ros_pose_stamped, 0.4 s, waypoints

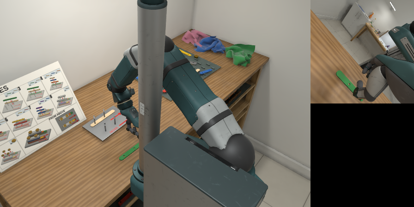R 145 429 71, -14 0 -99, 1 -100 0, 14, tips 17 26 106, 17 68 108, 6 43 74. Base. Camera -422 -146 924, 59 49 -64, 66 -75 3
pose: {position: {x: 0.1452, y: 0.4288, z: 0.0714}, orientation: {x: -0.997, y: -0.005, z: 0.073, w: 0.001}}
gripper: {position: 0.0144}
thumb: {thumb_x: 0.0173, thumb_y: 0.0262, thumb_z: 0.1064}
index: {index_x: 0.0171, index_y: 0.0679, index_z: 0.1080}
middle: {middle_x: 0.0063, middle_y: 0.0434, middle_z: 0.0742}
base: {forward: 0.0000, left: 0.0000, turn_left: 0.000}

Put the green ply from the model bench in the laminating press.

pose: {position: {x: 0.1451, y: 0.4290, z: 0.0773}, orientation: {x: -0.998, y: -0.003, z: 0.070, w: 0.001}}
gripper: {position: 0.0147}
thumb: {thumb_x: 0.0172, thumb_y: 0.0253, thumb_z: 0.1083}
index: {index_x: 0.0170, index_y: 0.0699, index_z: 0.1110}
middle: {middle_x: 0.0063, middle_y: 0.0434, middle_z: 0.0763}
base: {forward: -0.0007, left: 0.0000, turn_left: -0.001}
